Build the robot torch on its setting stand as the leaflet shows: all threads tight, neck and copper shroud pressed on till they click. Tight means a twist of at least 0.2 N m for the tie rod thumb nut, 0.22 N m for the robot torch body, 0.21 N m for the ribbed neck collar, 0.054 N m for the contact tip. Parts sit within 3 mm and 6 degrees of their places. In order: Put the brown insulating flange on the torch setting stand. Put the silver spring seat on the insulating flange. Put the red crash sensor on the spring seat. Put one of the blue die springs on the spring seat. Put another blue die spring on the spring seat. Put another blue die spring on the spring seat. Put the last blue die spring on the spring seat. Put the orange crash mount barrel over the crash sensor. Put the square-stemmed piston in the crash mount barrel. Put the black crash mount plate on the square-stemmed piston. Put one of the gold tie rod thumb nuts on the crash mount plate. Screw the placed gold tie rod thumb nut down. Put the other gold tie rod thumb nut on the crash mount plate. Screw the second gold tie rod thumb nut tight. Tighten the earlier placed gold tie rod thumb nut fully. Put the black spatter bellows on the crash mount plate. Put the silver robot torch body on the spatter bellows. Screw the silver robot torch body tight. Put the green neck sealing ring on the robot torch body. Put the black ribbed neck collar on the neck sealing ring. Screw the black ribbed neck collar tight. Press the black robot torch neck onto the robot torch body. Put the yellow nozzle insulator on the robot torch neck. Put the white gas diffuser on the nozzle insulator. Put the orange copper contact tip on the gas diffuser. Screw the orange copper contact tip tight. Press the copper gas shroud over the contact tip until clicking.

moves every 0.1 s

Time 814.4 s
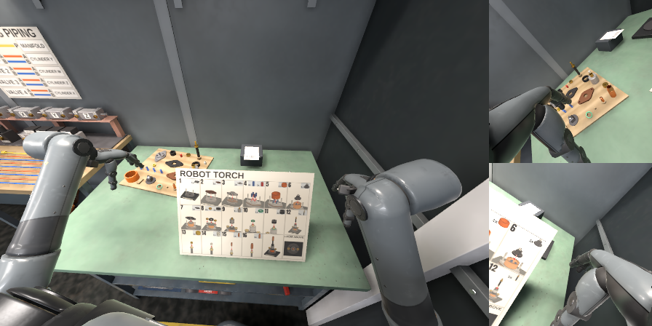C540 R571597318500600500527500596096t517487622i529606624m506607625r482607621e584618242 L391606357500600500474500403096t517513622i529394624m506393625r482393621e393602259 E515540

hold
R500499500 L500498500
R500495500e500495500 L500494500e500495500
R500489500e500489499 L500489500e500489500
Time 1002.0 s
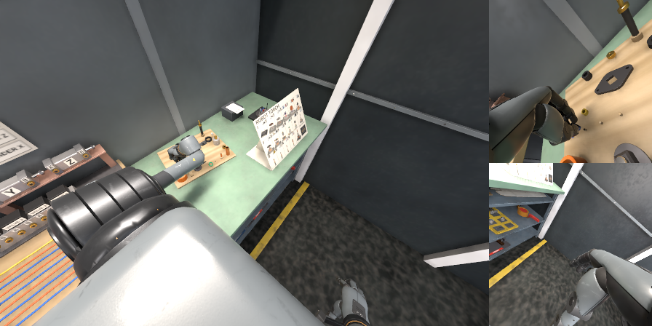C551 R577677244500600500564500577096t517487622i529606623m506607625r482607621e521603151 L414669388480598491580510440000t517462623i524443625m506447625r487459561e414602294 E540552

L512479508499514499500
L519478512499524499500
L525479517499532499500
L529483519499536499500
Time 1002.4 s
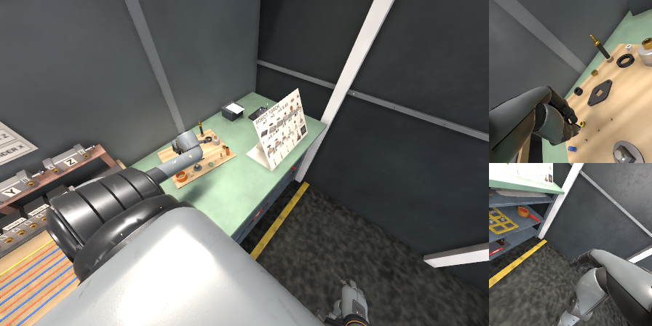C551 R577678244500600500564500577096t517487622i529606623m506607625r482607621e521603151 L421660393479598496556509417000t517462623i524443625m506447625r487459561e408596293 E540552

L530486519499537499500e485478506
L529489519498537499500e486476509
L529490520498537498500e489475513
L529490520499538498500t500496499i500504498m500501499r500500499e492472518
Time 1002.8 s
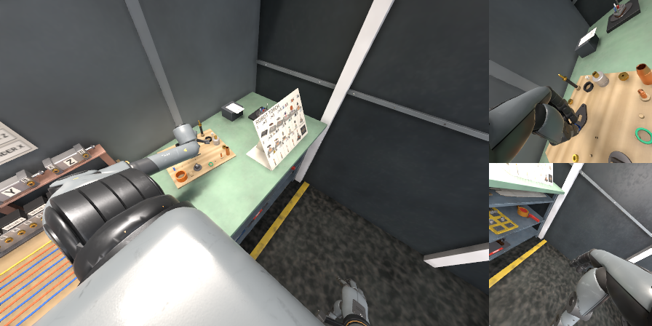C551 R577677244500600500564500577096t517487622i529606623m506607625r482607621e521603151 L434655402481598505503506400000t517462623i524443625m506447624r487459561e403586297 E540552

L529490520499537499500
L528491519499535499500
L524493517498531499500
L519494515499526499500
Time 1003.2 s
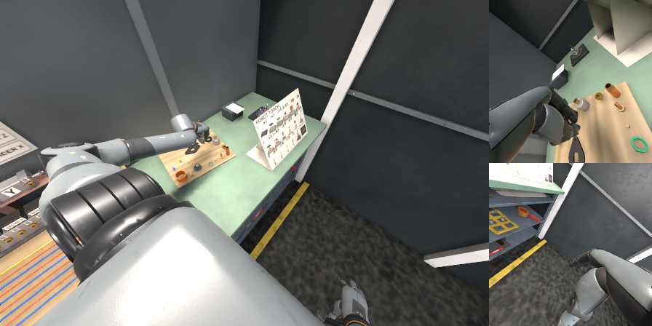C551 R577677244500600500564500577096t517487622i529606623m506607625r482607621e521603151 L447652410486598512453504412000t517462624i524444624m506447624r487459560e403572309 E540552

L516494513500521499500
L513495510499518500500
L510495509499515500500
L509496508500513500500
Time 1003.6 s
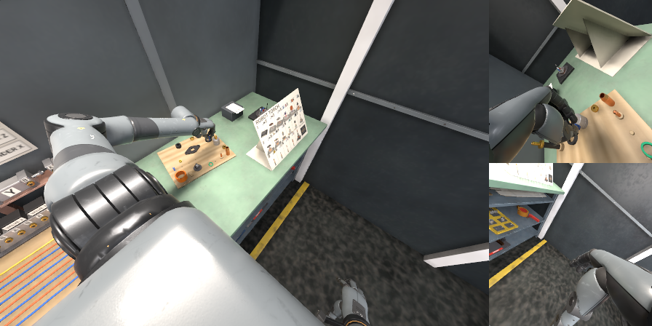C551 R577677244500600500564500577096t517487622i529606623m506607625r482607621e521603151 L453650414490598515430503429000t517462624i524444624m506447624r487459560e408562319 E540552

L509497507500512500500
L510497507499513500500
L511497508499515501500
L513497508499516501500
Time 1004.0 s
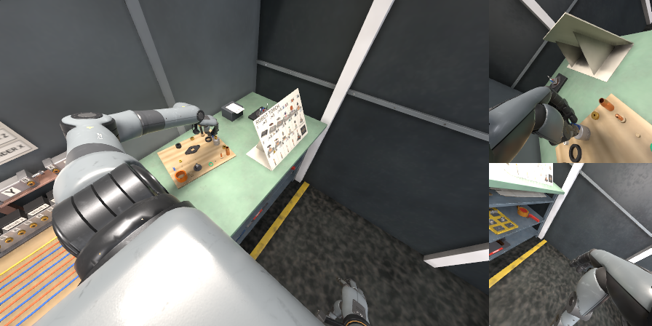C551 R577677244500600500564500577096t517487622i529606623m506607625r482607621e521603151 L457648418493598516417503445000t517462624i524444624m506447624r487459560e412566322 E540552

L513498508499517501500
L512498508500515500500
L509498506500512500500
L505498504500507500500
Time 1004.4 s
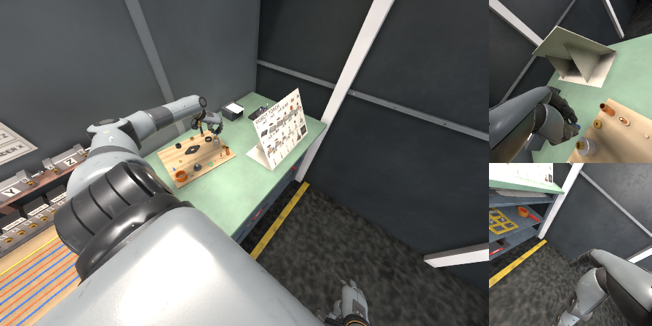C551 R577677244500600500564500577096t517487622i529606623m506607625r482607621e521603151 L462648421496599517407502464000t517462624i524444624m506447624r487459560e419572326 E540552

L502499501500503500500
hold
hold
L500500500
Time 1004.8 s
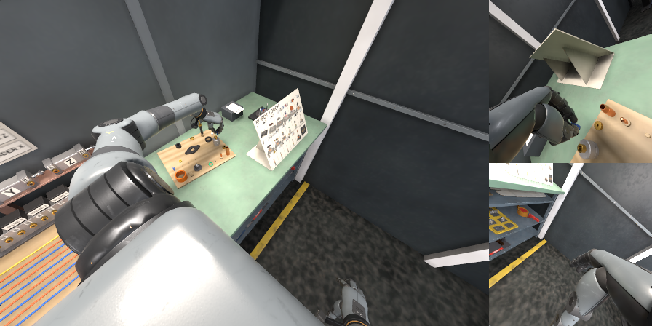C551 R577677244500600500564500577096t517487622i529606623m506607625r482607621e521603151 L463647422497599517406502467000t517462624i524444624m506447624r487459560e420573327 E540552

B502500500
B508500500
B517500500
B526500500
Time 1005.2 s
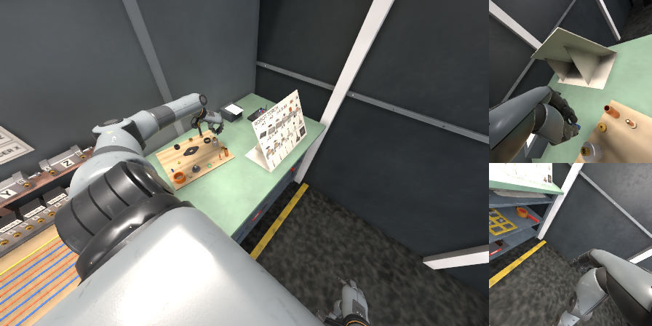C551 R577677244501600501564499577096t517487622i529606623m506607625r482607621e521603151 L463647422497598517406503467000t517462624i524444624m506447624r487459560e420573327 E540552

B535500500
B543500500
B550500500
B555500500
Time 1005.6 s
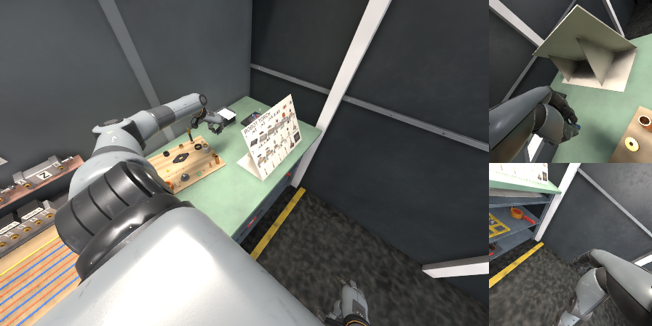C551 R577677244500600500564499577096t517487622i529606623m506607625r482607621e519603149 L463647422497598517406502467000t517462624i524444624m506447624r487459560e419573325 E540552

B560500500
B565500500
Lm500500501 B567500500
B568500499
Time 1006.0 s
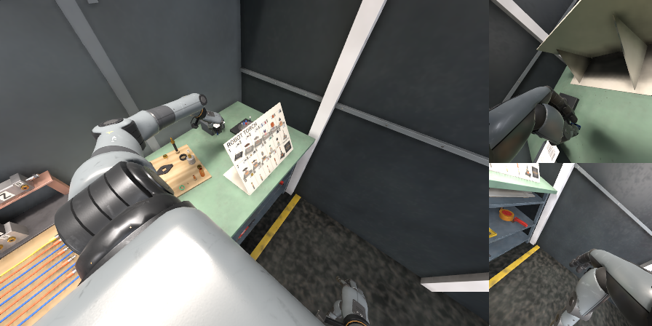C551 R577677244500600500564500577096t517487622i529606623m506607625r482607621e519603148 L463647422496599517406502467000t517462623i524444624m506447625r487459560e418573324 E540552

B569500499
B568500500
Lm500502499 B565500500
B562500500
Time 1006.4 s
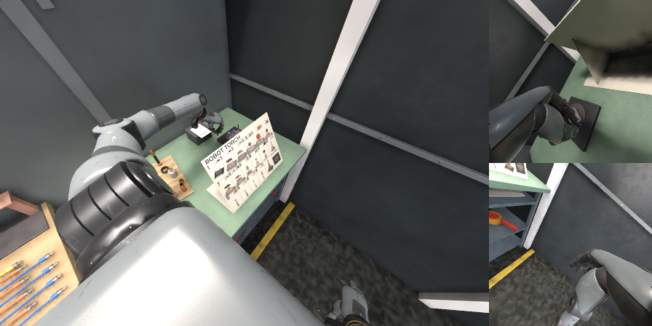C551 R577677244500600500564500577096t517487622i529606623m506607625r482607621e519603148 L463647421496599517406502467000t516462623i524444624m506447625r487459560e418573324 E540552

B558500500
B552500500
B545500500
B538500500
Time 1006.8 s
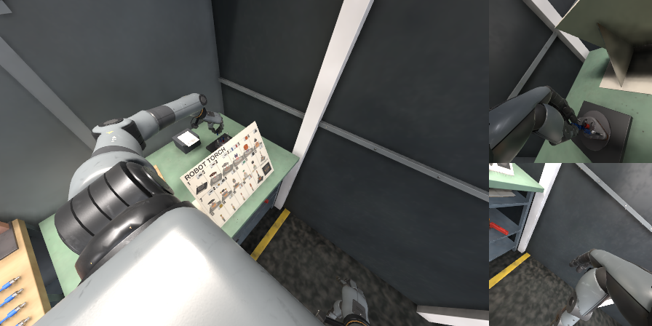C551 R577677244500600500564500577096t517487622i529606623m506607625r482607621e519603149 L463648421496599517406502467000t516462623i524444624m506447625r487459560e418573324 E540552

B530500500
B521500500
B512500500
hold
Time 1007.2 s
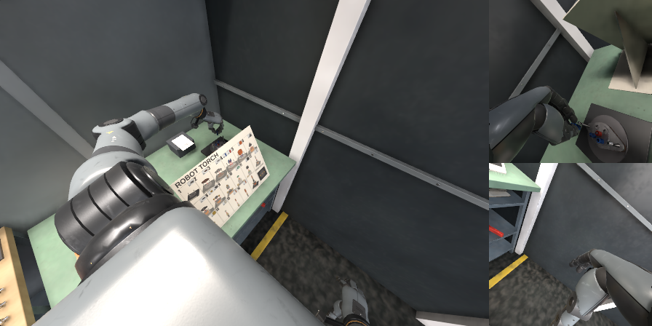C551 R577677243500600500564500577096t517487622i529606623m506607625r482607621e520603150 L463648421496599517406502467000t516462623i524444624m506447625r487459560e420573326 E540552

hold
hold
hold
hold
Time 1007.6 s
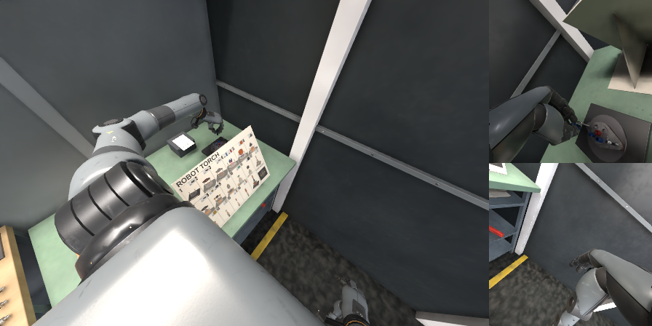C551 R577677244500600500564500577096t517487622i529606623m506607625r482607621e521603151 L463647422497599517406502467000t516462623i524444624m506447625r487459560e420573327 E540552

L506514500499500499500
L510525498497501498500
L509527498
L506522499499501500500t502495499i500503500
